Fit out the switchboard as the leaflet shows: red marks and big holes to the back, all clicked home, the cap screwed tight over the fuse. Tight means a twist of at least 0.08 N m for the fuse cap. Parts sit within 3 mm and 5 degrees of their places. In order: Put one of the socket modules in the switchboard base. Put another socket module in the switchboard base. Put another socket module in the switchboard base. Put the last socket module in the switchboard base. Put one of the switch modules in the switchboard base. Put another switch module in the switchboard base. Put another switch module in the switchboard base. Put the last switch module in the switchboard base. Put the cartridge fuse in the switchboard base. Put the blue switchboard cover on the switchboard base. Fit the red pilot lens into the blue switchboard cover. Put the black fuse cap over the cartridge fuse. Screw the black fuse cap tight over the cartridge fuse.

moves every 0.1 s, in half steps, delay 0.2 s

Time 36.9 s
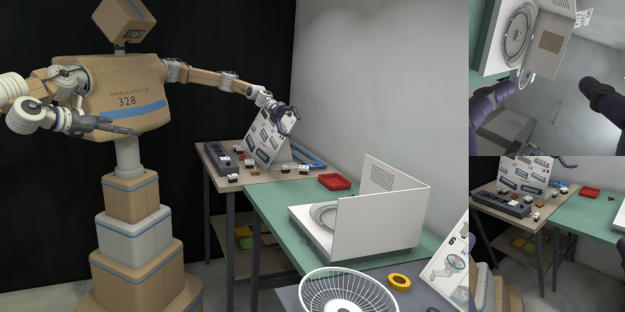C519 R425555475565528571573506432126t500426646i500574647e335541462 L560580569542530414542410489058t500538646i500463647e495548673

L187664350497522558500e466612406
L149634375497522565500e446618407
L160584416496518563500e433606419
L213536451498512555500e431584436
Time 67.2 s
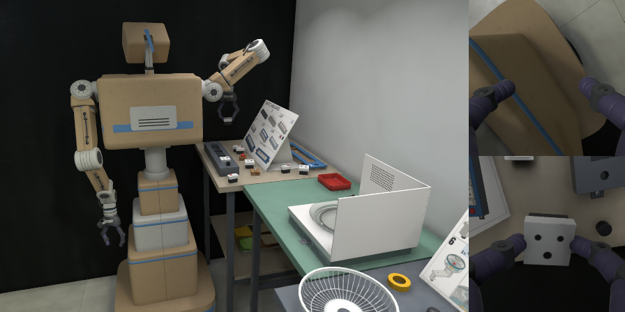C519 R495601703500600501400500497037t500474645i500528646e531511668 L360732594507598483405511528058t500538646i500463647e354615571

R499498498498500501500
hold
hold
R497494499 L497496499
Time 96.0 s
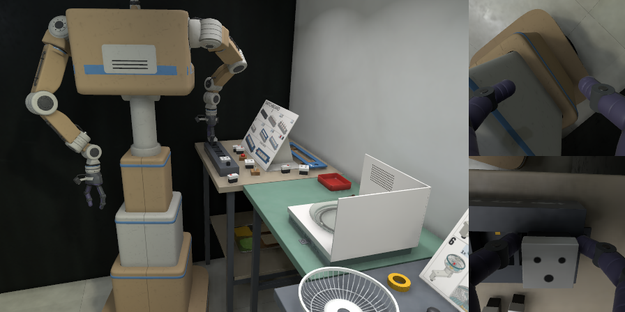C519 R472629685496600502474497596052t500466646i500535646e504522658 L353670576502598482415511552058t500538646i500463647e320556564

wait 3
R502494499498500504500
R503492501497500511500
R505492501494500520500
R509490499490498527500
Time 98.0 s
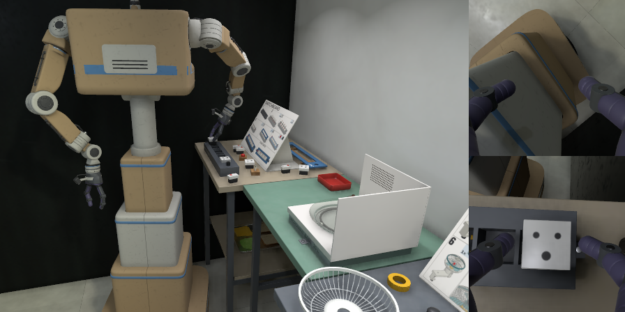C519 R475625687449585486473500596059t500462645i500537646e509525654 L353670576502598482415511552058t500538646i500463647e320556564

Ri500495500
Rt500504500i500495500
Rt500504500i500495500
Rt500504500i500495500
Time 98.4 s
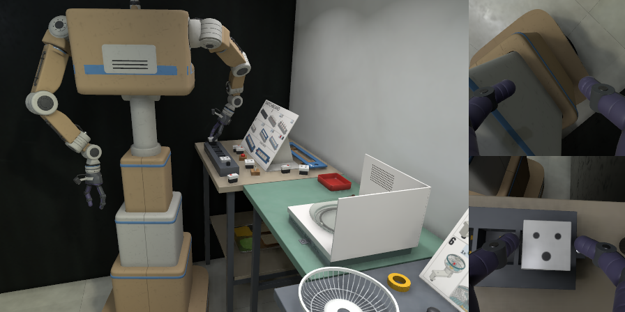C519 R475625687449585486473500596050t500467646i500533646e509525654 L353670576502598482415511552058t500538646i500463647e320556564

Rt500504500i500495500
Rt500499500i500499500
Rt500514497i500479494
Rt500528489i500460481
Rt500539481i500448468
Ri500450469
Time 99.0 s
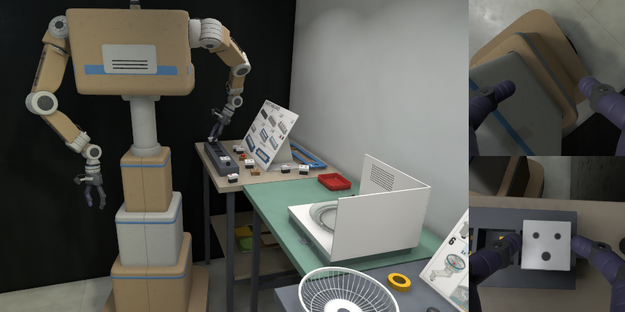C519 R475625687449585486473500596041t500470646i500528646e509525654 L353670576502598482415511552058t500538646i500463647e320556564

R498492497t500538481i500448468
R499484494t500537482
R504482484
R510488466
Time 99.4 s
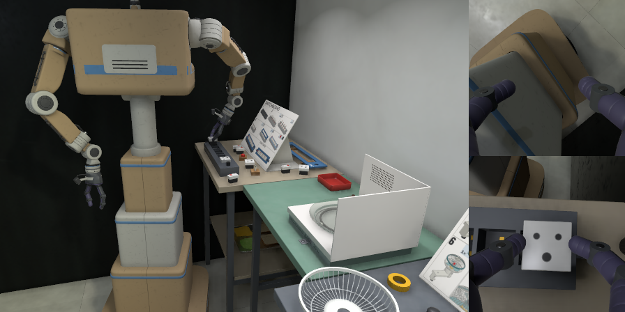C519 R475624686449585486473500596038t500473645i500527646e509524654 L353670576502598482415511552058t500538646i500463647e320556564

R513494452e548486476
R515496447
R512496451
R509498462
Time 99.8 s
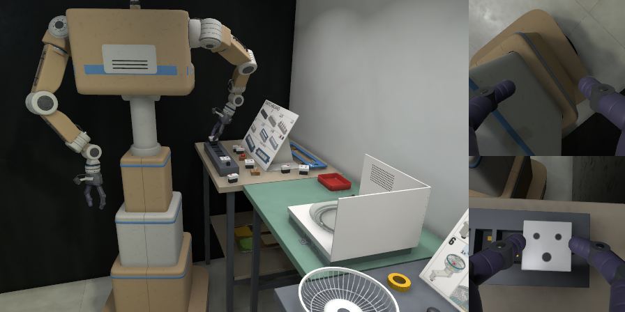C519 R477623681450585486473500596037t500473645i500527646e518522651 L353670576502598482415511552058t500538646i500463647e320556564

R504500476498502501500
R500500488
hold
R499496498
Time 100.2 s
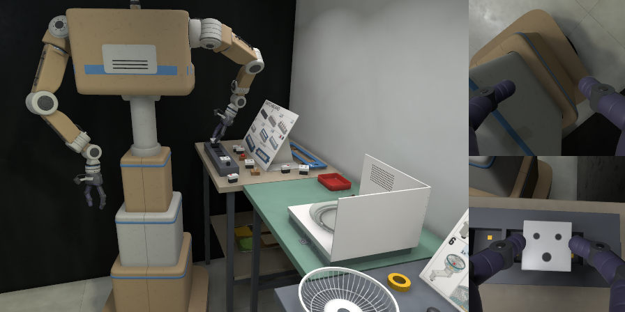C519 R479623673449585486473500596037t500473645i500527646e524521646 L353670576502598482415511552058t500538646i500463647e320556564

hold
R499498498
R500502500500498500500
R500504500
hold
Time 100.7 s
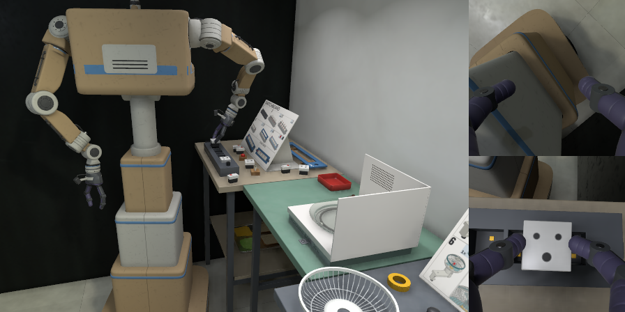C519 R479623673449585486474500596037t500473645i500527646e524521646 L353670576502598482415511552058t500538646i500463647e320556564

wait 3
R499498498
R499502498
R499504498
R498504497
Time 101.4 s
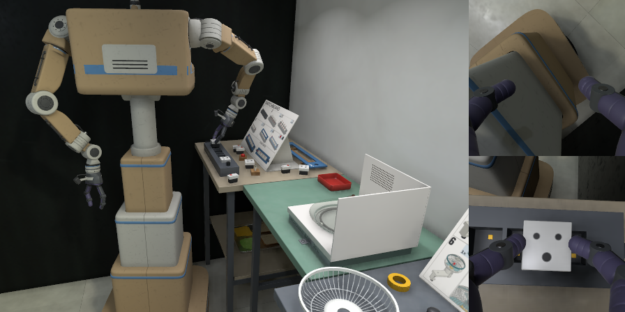C519 R479624673449585486473500596037t500473645i500527646e523521646 L353670576502598482415511552058t500538646i500463647e320556564

R498504497
R499502498
hold
hold
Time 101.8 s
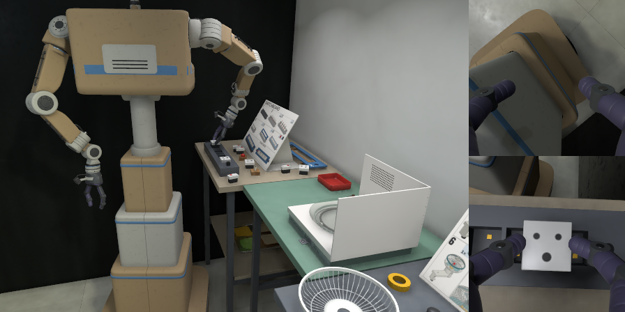C519 R479625673449585485473500596037t500473645i500527646e523522646 L353670576502598482415511552058t500538646i500463647e320556564

hold
R499500498
R499504498
R499510498
R499512498
R498512497
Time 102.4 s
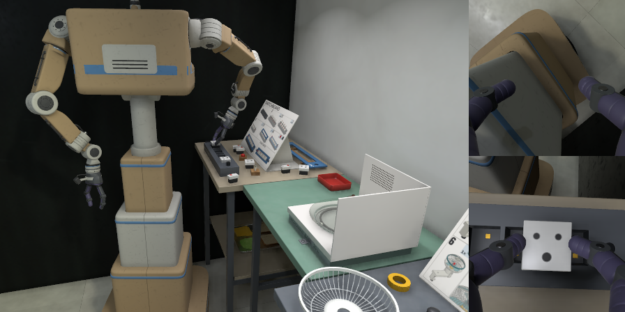C519 R479626673449585485473500596037t500473645i500527646e522523646 L353670576502598482415511552058t500538646i500463647e320556564

R498510497
R499510498
R499512498
R499514498502500499500
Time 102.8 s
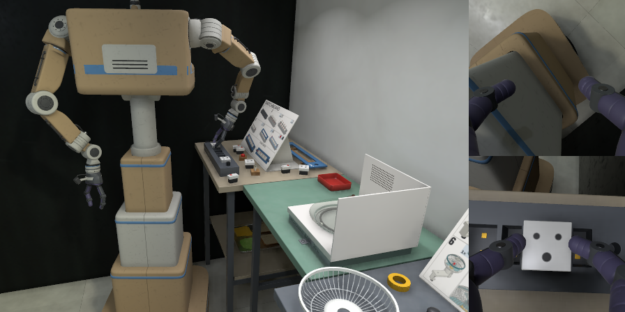C519 R479629673449585485473500596037t500473645i500527646e520525647 L353670576502598482415511552058t500538646i500463647e320556564

R499516498
hold
hold
R499506498
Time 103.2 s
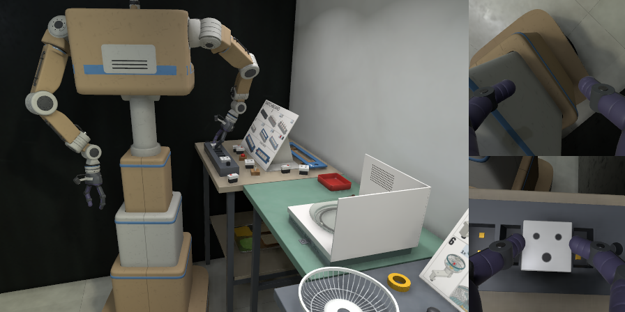C519 R479630673449585486473500596037t500473645i500527645e519526647 L352670575502598482415511552058t500538646i500463647e320556564

R499498498
R499494498
R499490498
R499490498
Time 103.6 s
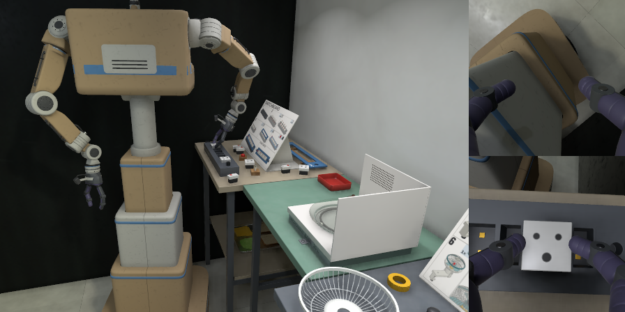C519 R479630673449585486473500596037t500473645i500527646e519526647 L353670576502598482415511552058t500538646i500463647e320556564

hold
hold
Rt500520493i500470488
Rt500499500i500499500
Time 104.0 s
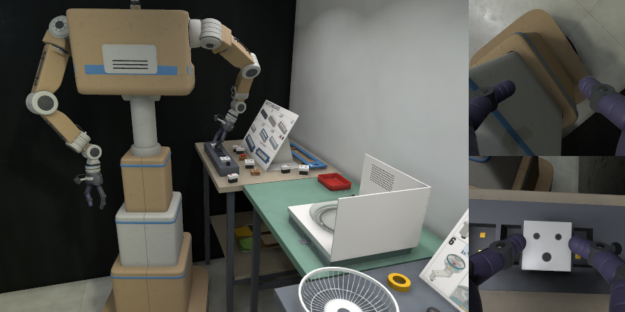C519 R479630673449585486473500596037t500473645i500527646e520526646 L353670576502598482415511552058t500538646i500463647e320556564

Rt500498500i500502500
Rt500496500i500504500
Rt500493500i500508500
Rt500491500i500508500
Rt500494501i500506500
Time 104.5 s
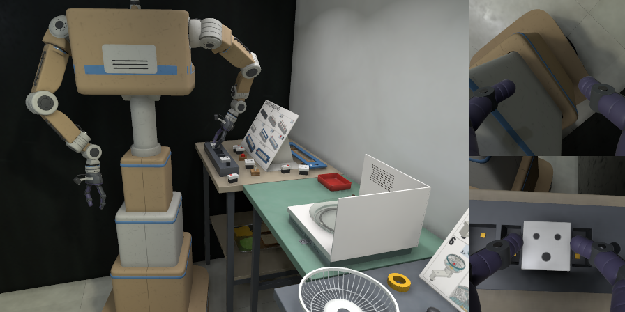C519 R479629673449585486473500596044t500470645i500530646e520525646 L353670576502598482415511552058t500538646i500463647e320556564

Rt500498501
R499492498
R498480497
R500468496500506500500
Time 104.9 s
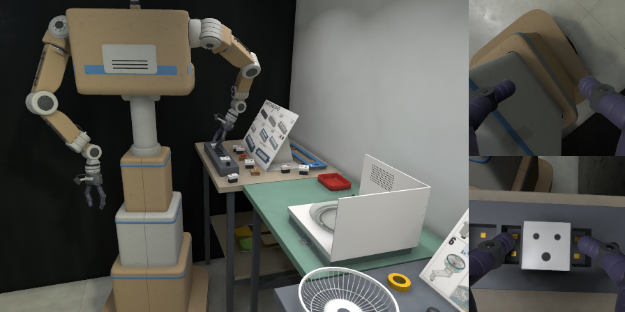C519 R479629673449585486473500596058t500462646i500537646e520525646 L353670576502598482415511552058t500538646i500463647e320556564

R501460495499512503500
R505464490500522504500
R510474485499530505500
R517482478500536507500
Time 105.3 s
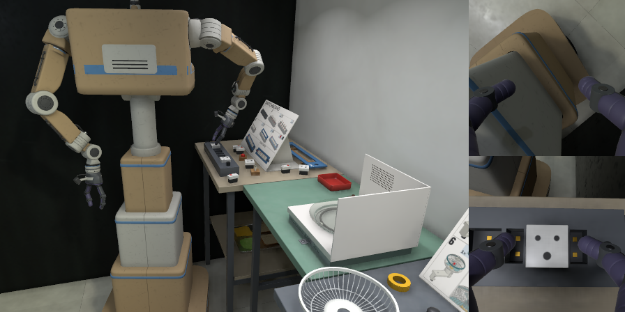C519 R479624673448585488477500597058t500463646i500537646e525522644 L353670576502598482415511552058t500538646i500463647e320556564

R519486474500538507500
R525486468500538507500e548484436
R528488462502538508500e544482434
R534490456502540508500
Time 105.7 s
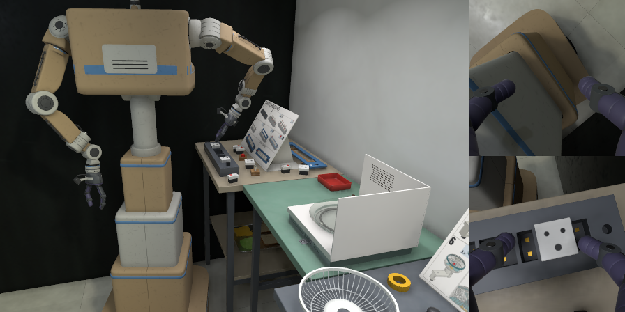C519 R483620669444583501501500600058t500463646i500537646e536520633 L353670576502598482415511552058t500538646i500463647e320556564

R537490452502540508500
R541494447502538508500
R542496449504538507500
R544496445504538507500
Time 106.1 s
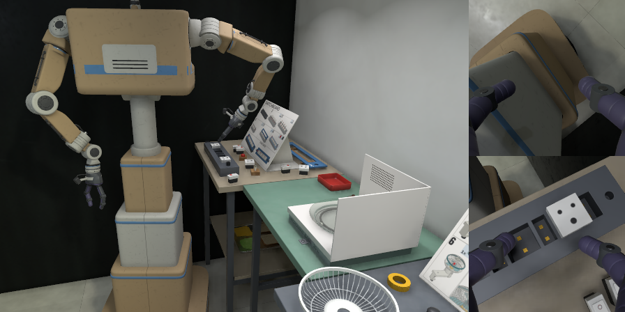C519 R490618661442580518529500596058t500463646i500537646e544516619 L353670576502598482415511552058t500538646i500463647e320556564

R543498444504538507500
R546500444503538505500
R546502444505540504500
R543504444506540506500
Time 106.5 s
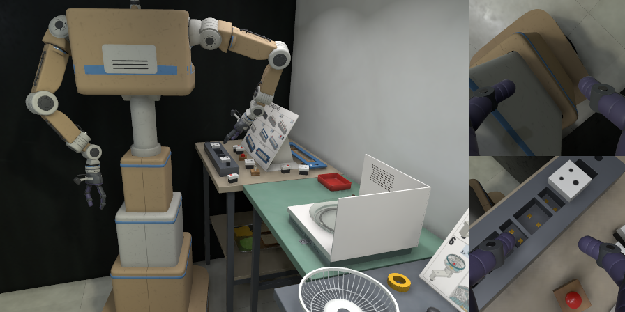C519 R499618651446577535554500584058t500463646i500537646e548511607 L353670576502598482415511552058t500538646i500463647e320556564

R542504446506538506500
R540506450507538503500
R539510453507540503500
R533512454507540503500
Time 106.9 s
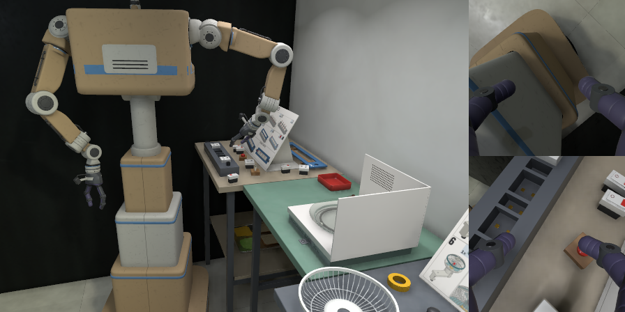C519 R509619640455574550575501566058t500463646i500537646e549511600 L353670575502598482415511552058t500538646i500463647e320556564

R531512458508540502500
R525514464508540502500
R521516469508538502500
R516518476507538500500
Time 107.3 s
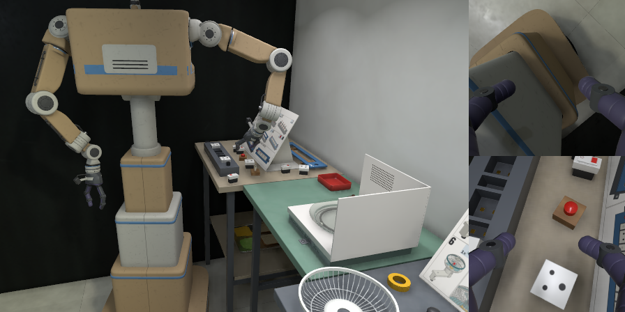C519 R518621631470570564591500542058t500463646i500537646e547519595 L353670575502598482415511552058t500538646i500463647e320556564

R511520484507540500500
R505520490506534499500
R501516495504526500500
R497508499502516499500
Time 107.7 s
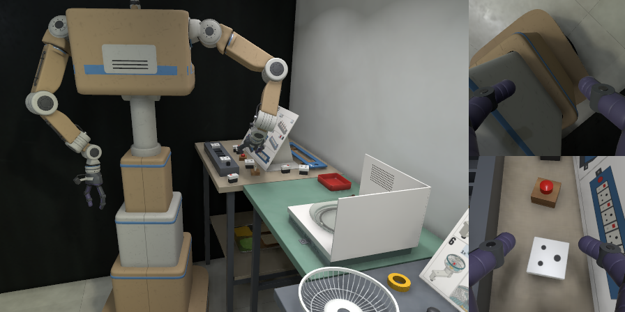C519 R523625625487567573599500517058t500463646i500537646e542528588 L353670575502598482415511552058t500538646i500463647e320556564

hold
hold
R498498501
hold
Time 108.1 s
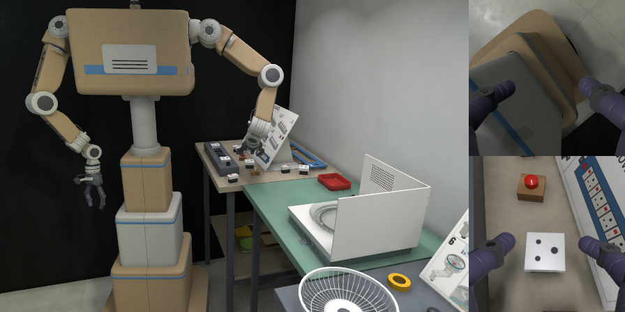C519 R523627624497565576600500504058t500463646i500537646e539533586 L353670575502598482415511552058t500538646i500463647e320556564

R498500501
R497504502e497502490
R496512505500498500500e494506487
R496520505e489514490
R498524504e486518492
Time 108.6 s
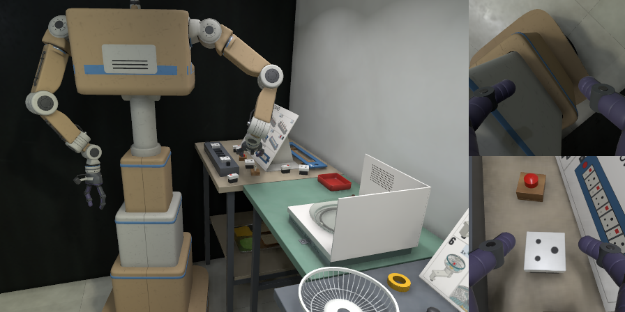C519 R523628625497565576600500504058t500463646i500537646e538533585 L353670575502598482415511552058t500538646i500463647e320556564

R498524501
R498522501
R497516502
R497510502
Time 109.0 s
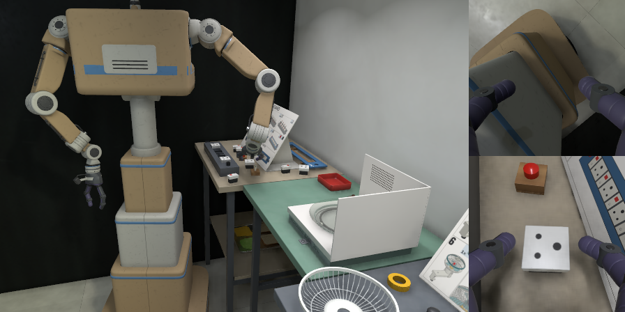C519 R523634625496565576600500505058t500463646i500537646e535536583 L353670575502598482415511552058t500538646i500463647e320556564

hold
hold
hold
hold
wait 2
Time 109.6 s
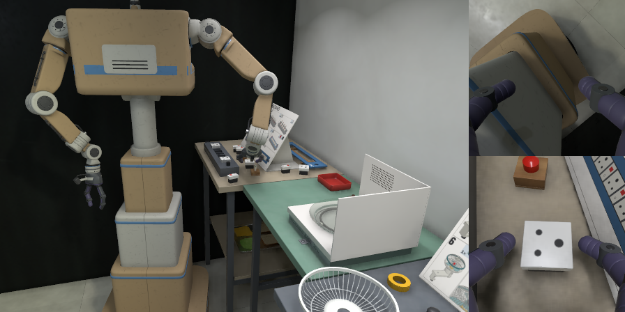C519 R523636625496565576600500505058t500463646i500537646e534539582 L353670575502598482415511552058t500538646i500463647e320556564

R497498502
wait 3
Rt500505500i500495500
hold
Rt500505500
Rt500505500i500495500
Rt500505500i500495500
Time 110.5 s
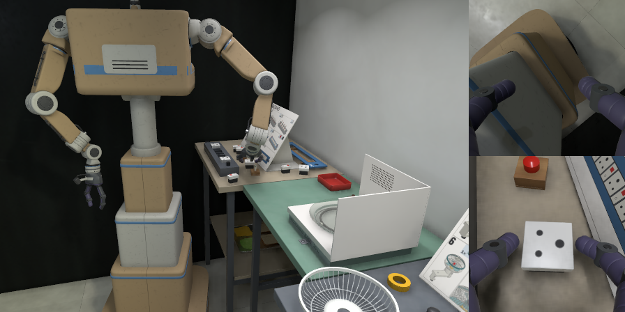C519 R523636626496565576600500505050t500467646i500534646e534539582 L353670575502598482415511552058t500538646i500463647e320556564

Rt500505500
Rt500505500i500495500
Rt500514496i500480495
Rt500528488i500460482
Rt500538480i500447468
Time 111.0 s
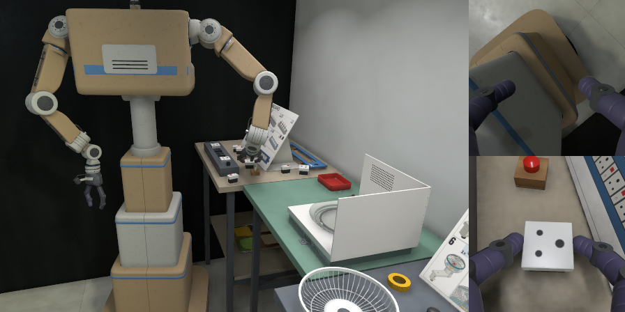C519 R523636626496565576600500505042t500472647i500530647e534539582 L353670575502598482415511552058t500538646i500463647e320556564

R498492501
R498480501t500537481i500446468
R498464501500498500500i500446467
R497446502
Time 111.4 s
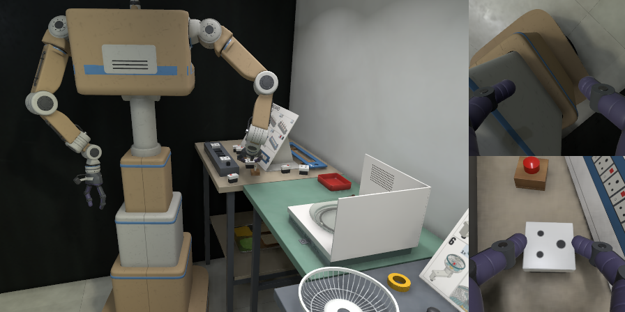C519 R523635626497565576600500505038t500475645i500529646e534538582 L353670575502598482415511552058t500538646i500463647e320556564

R484434505500494500500
R463426513500490500500
R439434523501488502500
R415450530501486502500
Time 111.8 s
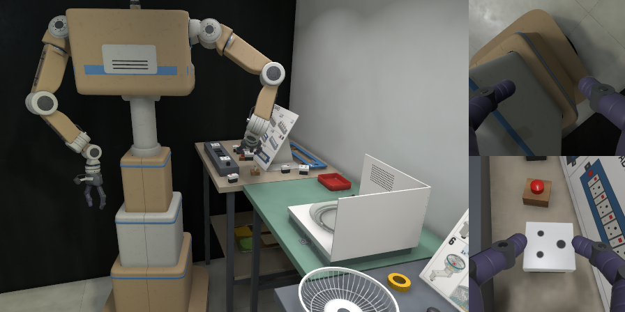C519 R521624626495566575600500507038t500475645i500529646e540530584 L353670575502598482415511552058t500538646i500463647e320556564

R400470535503484501500e496512516
R395490535503484501500
R406512531500484500500
R425530527500484500500
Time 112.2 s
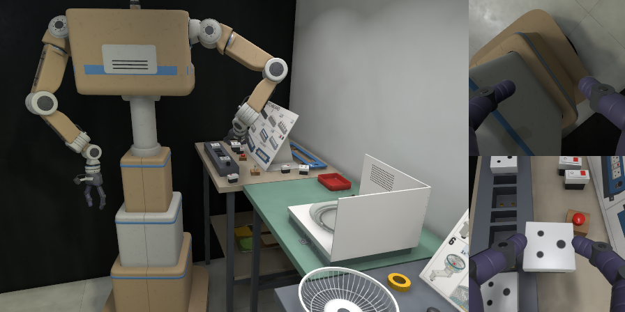C519 R503615632487565575599500517038t500475645i500529646e543526588 L353670575502598482415511552058t500538646i500463647e320556564

R452536517500488500500
R476530507
R492518502
hold
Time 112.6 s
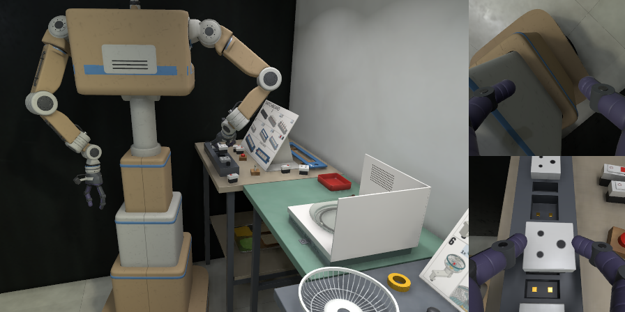C519 R489622637481565573597499526038t500475645i500529646e538535589 L353670575502598482415511552058t500538646i500463647e320556564

hold
hold
R497502499
R495506499500502500500
R496510500
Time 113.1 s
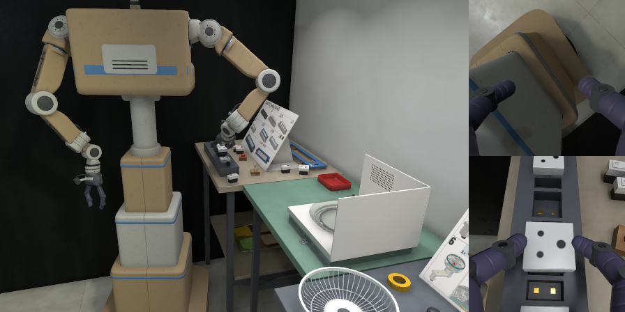C519 R489623637480566573597500526038t500475645i500529646e536536589 L353670575502598482415511552058t500538646i500463647e320556564

R498510501
R498510501
R497514499
R497518499
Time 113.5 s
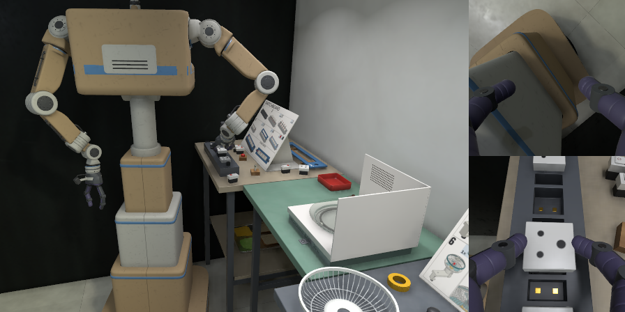C519 R488626637481565573597500525038t500475645i500529646e535538589 L353670575502598482415511552058t500538646i500463647e320556564

R500520500
R498518501
R498516501
R499514498
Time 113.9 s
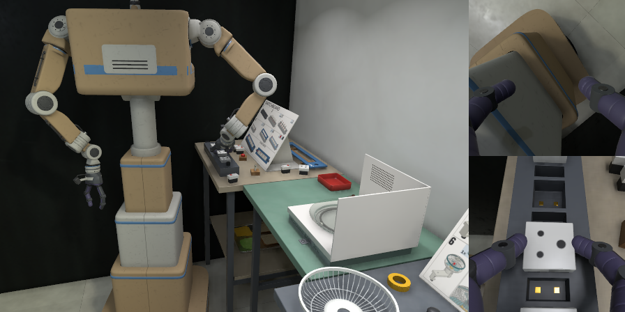C519 R488630637481565573597500525038t500475645i500529646e533540589 L353670575502598482415511552058t500538646i500463647e320556564

R500514500
R500514500i500446468
hold
R500506500
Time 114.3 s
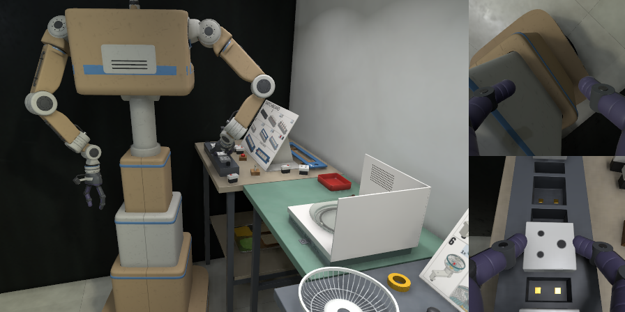C519 R488631637481564574597500525038t500475645i500529646e532542588 L352670575502598483415511552058t500538646i500463647e320556564

R500500500
R498494501
R498492501
hold
